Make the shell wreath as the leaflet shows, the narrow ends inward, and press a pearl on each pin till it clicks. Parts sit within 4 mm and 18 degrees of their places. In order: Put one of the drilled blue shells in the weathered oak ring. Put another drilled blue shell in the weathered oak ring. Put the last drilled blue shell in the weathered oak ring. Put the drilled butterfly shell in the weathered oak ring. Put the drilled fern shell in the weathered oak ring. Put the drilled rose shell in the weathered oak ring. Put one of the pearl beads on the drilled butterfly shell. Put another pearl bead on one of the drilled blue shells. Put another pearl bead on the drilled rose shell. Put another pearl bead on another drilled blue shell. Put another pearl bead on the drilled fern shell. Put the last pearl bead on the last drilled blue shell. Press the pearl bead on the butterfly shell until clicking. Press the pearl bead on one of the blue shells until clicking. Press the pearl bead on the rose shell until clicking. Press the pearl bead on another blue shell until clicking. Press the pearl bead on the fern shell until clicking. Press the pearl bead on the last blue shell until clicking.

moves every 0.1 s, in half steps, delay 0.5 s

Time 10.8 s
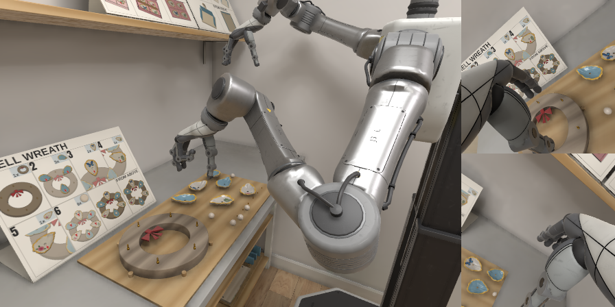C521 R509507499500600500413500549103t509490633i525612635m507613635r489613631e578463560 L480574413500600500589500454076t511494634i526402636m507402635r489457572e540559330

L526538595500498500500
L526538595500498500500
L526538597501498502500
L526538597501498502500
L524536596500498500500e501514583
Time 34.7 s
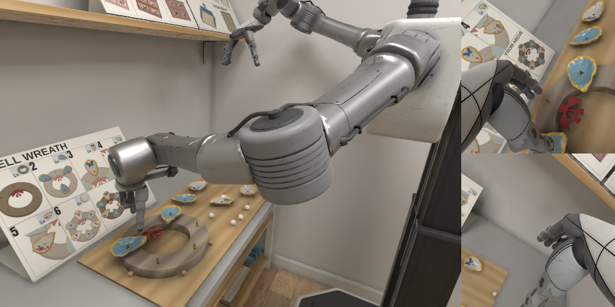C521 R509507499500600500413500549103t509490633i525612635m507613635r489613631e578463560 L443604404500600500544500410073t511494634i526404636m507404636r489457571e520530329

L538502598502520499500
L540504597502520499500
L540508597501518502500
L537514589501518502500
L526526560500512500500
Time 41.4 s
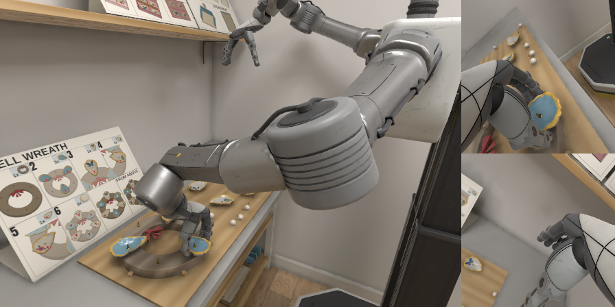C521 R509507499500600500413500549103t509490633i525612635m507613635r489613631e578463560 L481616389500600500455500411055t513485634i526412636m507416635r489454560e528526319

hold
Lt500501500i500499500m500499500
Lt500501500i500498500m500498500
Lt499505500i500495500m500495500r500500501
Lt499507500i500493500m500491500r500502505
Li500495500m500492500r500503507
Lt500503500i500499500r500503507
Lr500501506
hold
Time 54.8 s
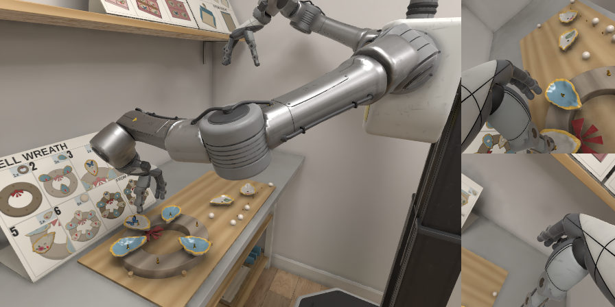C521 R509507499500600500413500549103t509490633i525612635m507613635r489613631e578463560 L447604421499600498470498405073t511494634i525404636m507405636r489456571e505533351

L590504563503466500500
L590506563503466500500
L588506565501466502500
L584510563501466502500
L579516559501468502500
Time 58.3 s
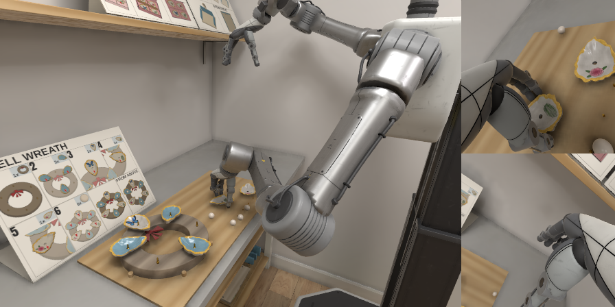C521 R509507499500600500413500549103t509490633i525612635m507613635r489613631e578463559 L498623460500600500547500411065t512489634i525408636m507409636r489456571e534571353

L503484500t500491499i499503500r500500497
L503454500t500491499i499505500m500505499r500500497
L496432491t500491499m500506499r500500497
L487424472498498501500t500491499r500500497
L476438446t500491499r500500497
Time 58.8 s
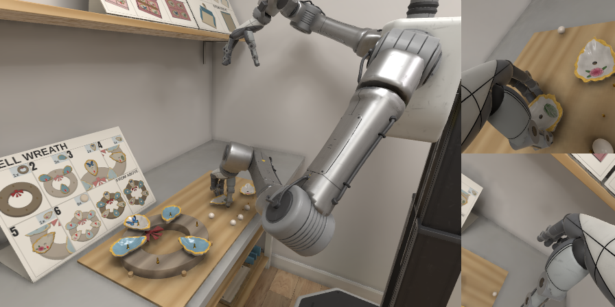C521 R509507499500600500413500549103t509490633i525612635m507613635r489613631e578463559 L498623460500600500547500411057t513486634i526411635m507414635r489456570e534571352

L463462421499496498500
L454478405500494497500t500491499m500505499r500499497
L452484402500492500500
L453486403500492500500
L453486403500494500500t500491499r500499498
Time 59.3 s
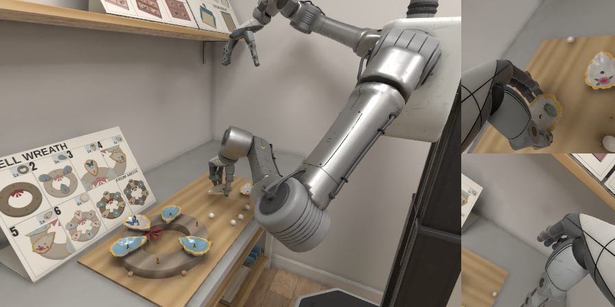C521 R509507499500600500413500549103t509490633i525612635m507613635r489613631e578463559 L495608456499600500547501412056t513485634i525412635m507414635r489456565e530566349

L458488414498496501500t500491499
L468490435498496501500t500491499r500499499
L480492458t500491499
L491496477t500491499
L500498493498498501500t500491499
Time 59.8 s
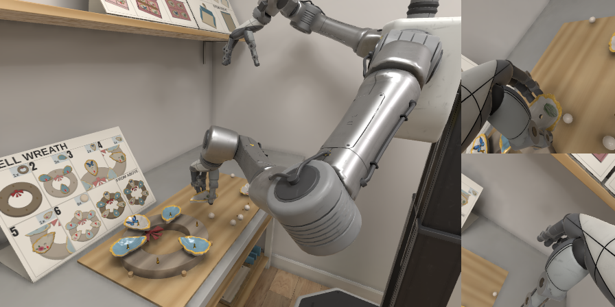C521 R509507498500600500413500549103t509490633i525612635m507613635r489613631e578463559 L483603430500600501552500415056t513486634i525412635m507414635r489455562e532550329

L502498499t500491499
Lt500491499
L503496500500500500500t500491499
Lt500491499
Lt500491499
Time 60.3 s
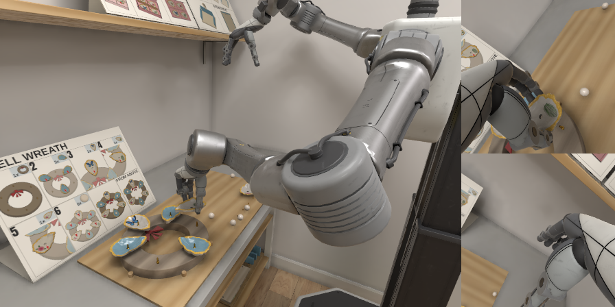C521 R509507499500600500413500549103t509490633i525612635m507613635r489613631e578463560 L476602416500600500554500416056t513486634i525412635m507414635r489454560e534538320

L510508500t500491499
L520524498t500491499
L524536495t500491499
L521536495t500491499
L515532497t500491499
L507526500t500491499
L504520502t500491499
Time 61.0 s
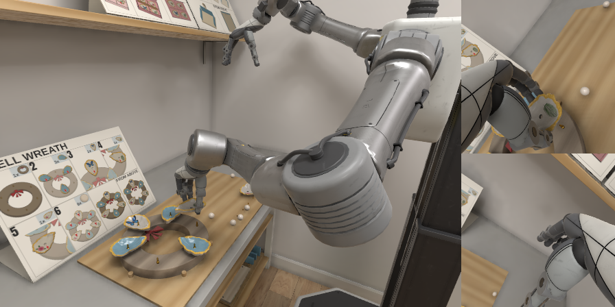C521 R509507499500600500413500549103t509490633i525612635m507613635r489613631e578463560 L476603416500600500555500416056t513486634i525412635m507414635r489454560e534538320

L501516502t500491499
L503512500t500491499
L503506500t500491499
Lt500491500
Lt500491500
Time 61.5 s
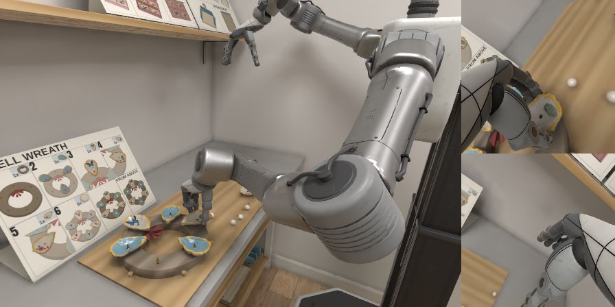C521 R509507499500600500413500549103t509490633i525612635m507613635r489613631e578463560 L480612415500600500555500416056t513486634i525412635m507414635r489454560e539544320

Lt500491499
Lt500491499
L503498500t500491499
Lt500495500i500502500m500502500
Lt500500501i500501500m500501500
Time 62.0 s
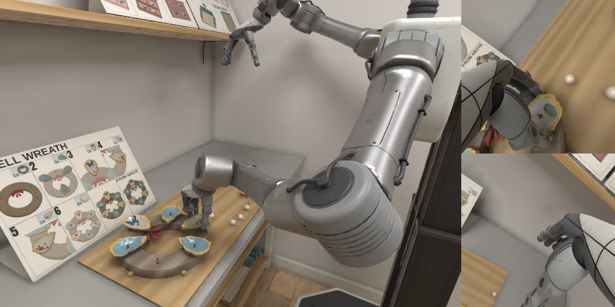C521 R509507499500600500413500549103t509490633i525612635m507613635r489613631e578463560 L480615415500600500555500416056t513486634i525412635m507414635r489454560e539546321

Lt500501500i500499500m500499500
hold
Lt500501500i500498500m500499500
Lt500501500m500498500
Lt499505500i500495500m500495500
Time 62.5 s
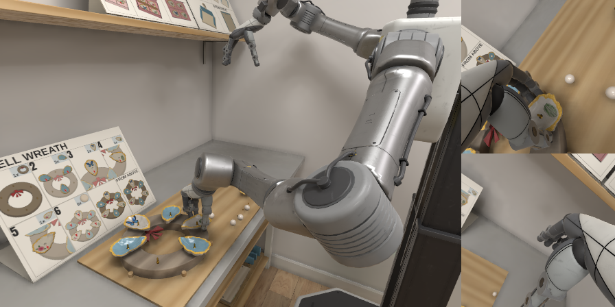C521 R509507499500600500413500549103t509490633i525612635m507613635r489613631e578463560 L480615415500600500555500416056t513486634i525412635m507414635r489454560e539546321

Lt499506500i500493500m500492500r500502505
Li500495500r500503507
Lr500503507
Lr500500506
hold
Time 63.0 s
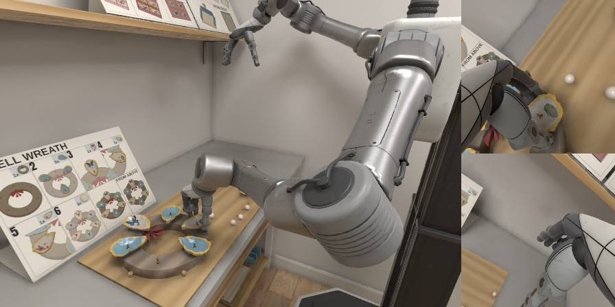C521 R509507499500600500413500549103t509490633i525612635m507613635r489613631e578463560 L480615415500600500555500416061t512488634i525410635m507413635r489454560e539546321

L503496500
Lr500500501
L504480502
L504454502
L513444518500494500500
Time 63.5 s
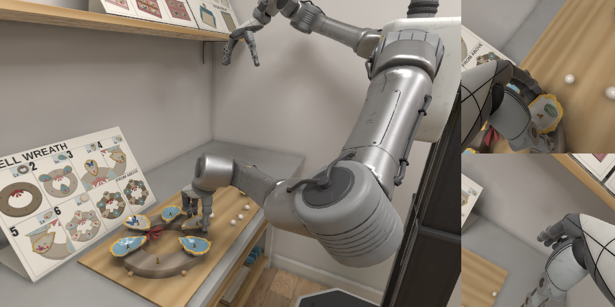C521 R509507499500600500413500549103t509490633i525612635m507613635r489613631e578463560 L480615415500600500555500416073t511494634i526404635m507405635r489457569e539546321

L532452544500480500500
L545470566500470500500
L552488579500464500500
L553498585500462500500
L555502586498462501500
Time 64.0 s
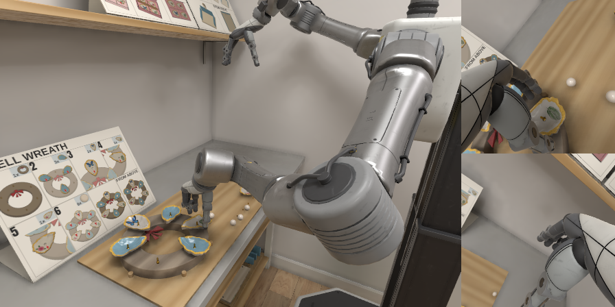C521 R509507499500600500413500549103t509490633i525612635m507613635r489613631e578463560 L480611415500600500555500416074t511494634i526404635m507405635r489456571e538544320

L557504587498462501500
L559504586500462500500
L557504587500462500500
L556504585498462501500
L556504585498464501500
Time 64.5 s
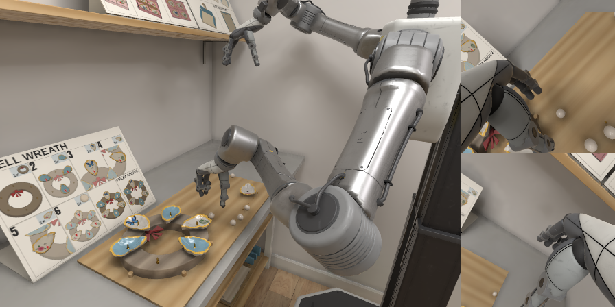C521 R509507499500600500413500549103t509490633i525612635m507613635r489613631e578463560 L491604432500600500576500434074t511494634i526404635m507405635r489456571e541563333

L557504587498464501500e527540631
L557506587498462501500e529528629
L556510585498462501500e537520624
L546520568500470500500e536512595
L529536541500482500500
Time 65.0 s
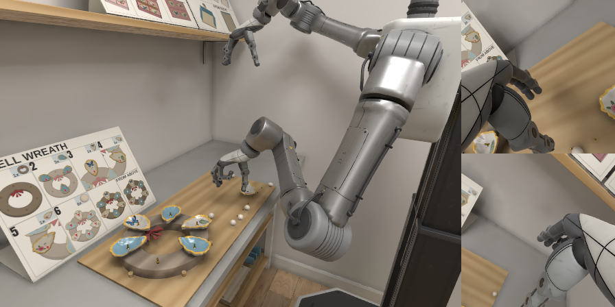C521 R509507499500600500413500549103t509490633i525612635m507613635r489613631e578463559 L505605455500600501594500466074t511494634i525404635m507405635r489456571e548585365

L514536517
L508520504500498500500
L503508500
hold
hold
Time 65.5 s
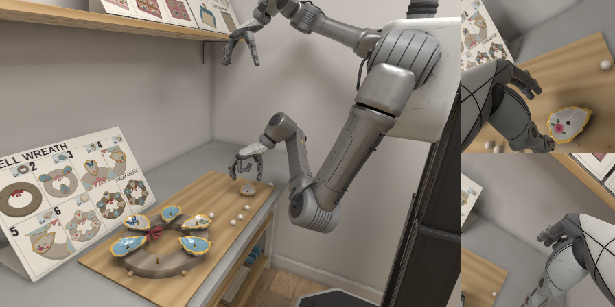C521 R509507499500600500413500549103t509490633i525612635m507613635r489613631e578463559 L519609477500600500600500499074t511494634i526404635m507405635r489456571e557592396

hold
hold
hold
hold
L500498497
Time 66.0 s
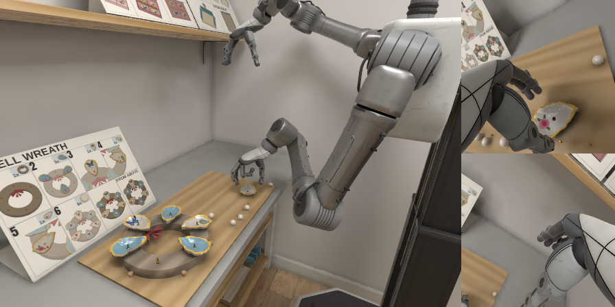C521 R509507499500600500413500549103t509490633i525612635m507613635r489613631e578463559 L521614480500600500600500503074t511494634i526404635m507405635r489456571e560593399

hold
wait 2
L502518496500502500500
L501536494500506500500
L502536496
L502528499
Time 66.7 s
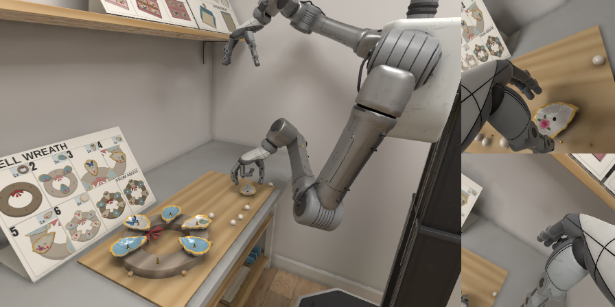C521 R509507499500600500413500549103t509490633i525612635m507613635r489613631e578463559 L520614480500600500600500503074t511494634i526404635m507405635r489456571e560593398

L502518499
L502506499
hold
hold
Lt500498500i500504500m500503500
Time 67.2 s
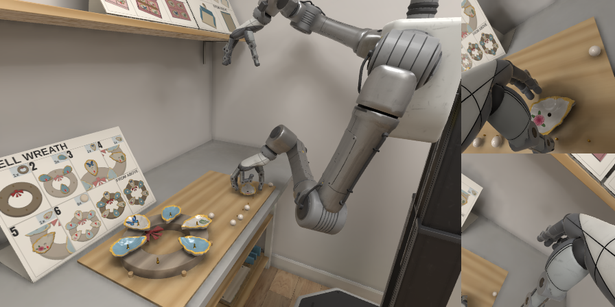C521 R509507499500600500413500549103t509490633i525612635m507613635r489613631e578463559 L520621479500600500600500500074t511494634i526404635m507405635r489456571e561594395

Lt501495500i500507500m500507500
Lt501491500i500510500m500510500
Lt502490500i500510500m500511500
Lt502490500i500511500m500510500
Lt500498500i500499500m500501499
Lt500492500i499500500m500502499r500500498
Lt500490499r500500497
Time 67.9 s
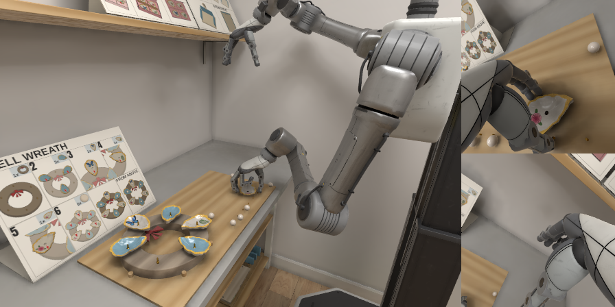C521 R509507499500600500413500549103t509490633i525612635m507613635r489613631e578463559 L520623479500600500600500500068t512492634i525408635m507408635r489456571e562594395

L502486499t501490499i500504499m500505499r500500497
L502460499t500491499m500506499r500500497e484494509
L496436491t500492500i500505500m500507499r500500497
L488426477t500492499r500500497
L475440454t500491499m500506499r500499497
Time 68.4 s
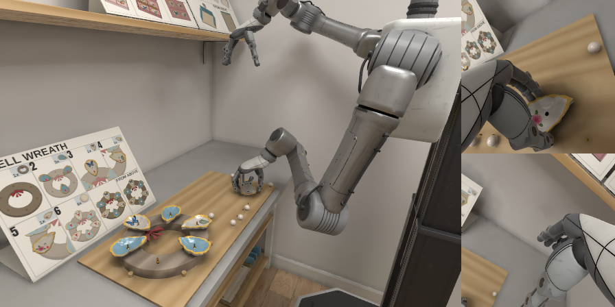C521 R509507499500600500413500549103t509490633i525612635m507613635r489613631e578463559 L520623479500600500600500500059t512488634i525413636m507413636r489456570e562594395

L460466430e475494451
L449484416500498500500t500490499m500505499r500499497e474492430
L446490411e480488424
L447494410t500491499r500499498e486486422
L449494411498498501500e488484422
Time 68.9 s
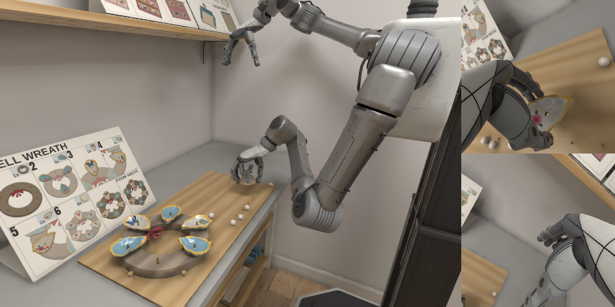C521 R509507499500600500413500549103t509490633i525612635m507613635r489613631e578463559 L518609476500600500600500500058t512488634i526414636m507413636r489456565e559593396

L449494411t500491500r500499499e490480421
L447494410498498501500e493476421
L447494410e494474423
L449492411e496472426
L449492411500498500500e497468428
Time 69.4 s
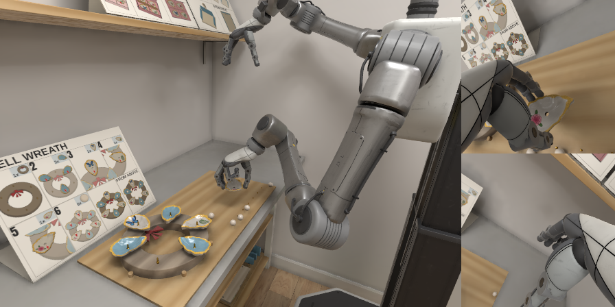C521 R509507499500600500413500549103t509490633i525612635m507613635r489613631e578463559 L504606452500600500600500501058t512488634i526414636m507413635r489455561e554590377

L449492411e500466431
L449494411500498503500e501464433
L449494411500498503500
L450492413
L450492413
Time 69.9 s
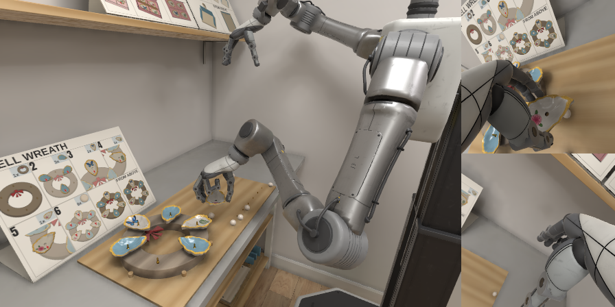C521 R509507499500600500413500549103t509490633i525612635m507613635r489613631e578463559 L490605428500600500600500502058t512488634i526414636m507413635r489454561e553584355

L449492411498498501500
L449492411498496501500e499460454
L450492413e498458457
L450492413e499462461
L457492423e499470471
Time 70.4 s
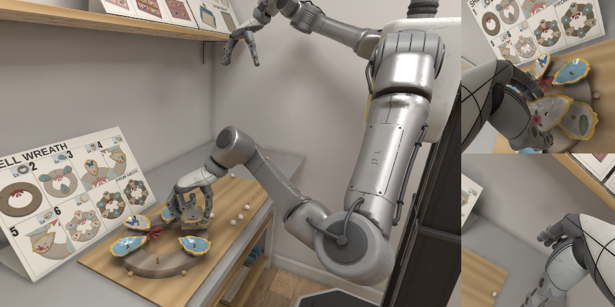C521 R509507499500600500413500549103t509490633i525612635m507613635r489613631e578463559 L475603403500600500600500503058t512488634i526414636m507413635r489454561e554574337

L468494442500498503500e499478481
L480494462e497486490
L492496481
L498496494
hold
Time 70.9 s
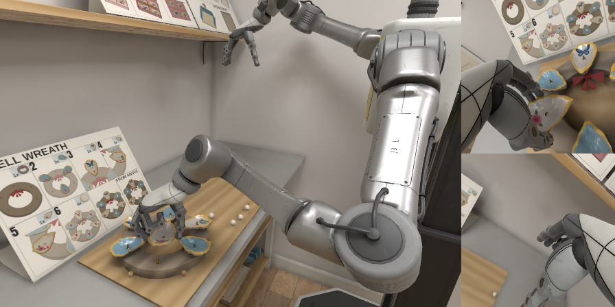C521 R509507499500600500413500549103t509490633i525612635m507613635r489613631e578463560 L461602379500600500600500505058t512488634i526414636m507413635r489454561e554563324

hold
hold
hold
hold
L505496504
hold
